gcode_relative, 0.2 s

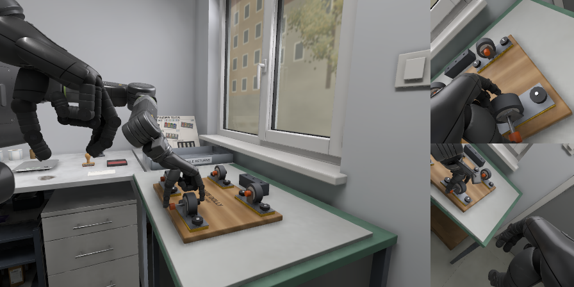R 423 -243 283, 0 0 -100, 82 57 0, 37, tips 15 21 124, 24 72 125, 6 73 125, -10 40 66, -22 39 59. L 527 70 84, 0 1 -100, -90 -43 0, 61, tips 15 5 124, 15 -97 125, 6 -44 74, -10 -40 66, -21 -39 59. Base. Camera 602 -524 335, 1 99 -15, 100 0 2

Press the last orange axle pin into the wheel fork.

T1 G91 G1 X0.0 Y0.0 Z0.0 A0.0 B0.0 C0.0 S36.7
T2 G91 G1 X0.1 Y0.7 Z-1.8 A0.0 B0.0 C0.0 S39.9
T2 M100 (thumb) 0.1 -5.8 0.0
T2 M100 (index) 0.0 7.7 0.1
